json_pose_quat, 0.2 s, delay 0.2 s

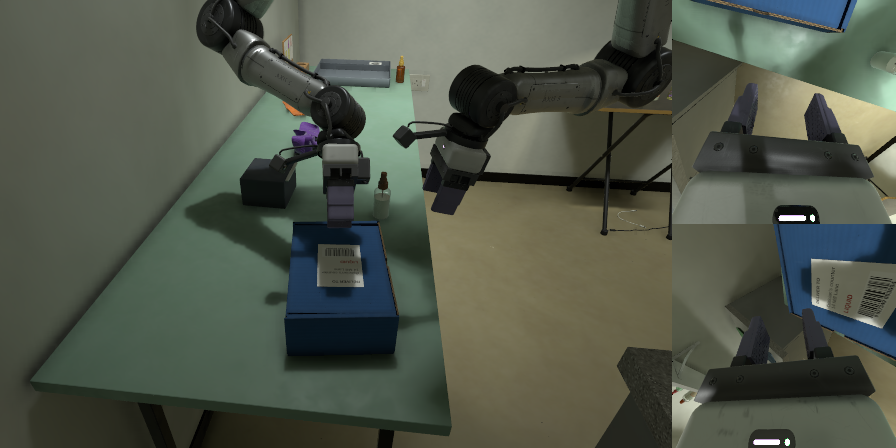R 342 18 991, 52 50 -69, -50 -48 -72, 43. L 179 98 992, 15 -16 -97, -72 -70 1, 59. Base. Camera 766 390 1355, -62 -55 -56, -67 74 1
{"right": {"position": [0.342, 0.018, 0.991], "rotation": [0.359, -0.847, 0.359, -0.155], "gripper": 0.043}, "left": {"position": [0.179, 0.098, 0.992], "rotation": [0.046, 0.915, -0.387, 0.102], "gripper": 0.059}, "base": [0.000, 0.000, 0.000]}

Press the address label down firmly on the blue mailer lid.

{"right": {"position": [0.323, 0.000, 1.035], "rotation": [0.360, -0.847, 0.359, -0.155], "gripper": 0.070}, "left": {"rotation": [0.046, 0.915, -0.387, 0.103], "gripper": 0.070}}
